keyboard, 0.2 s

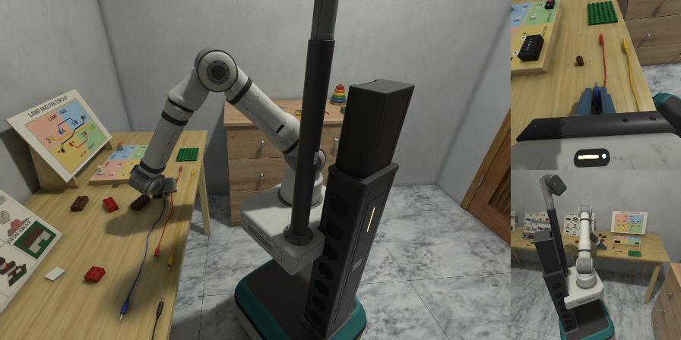R -331 550 796, -7 65 76, 100 0 9, 17. Base. Camera 567, 0 51 86, 100 0 0

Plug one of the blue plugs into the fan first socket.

> x16
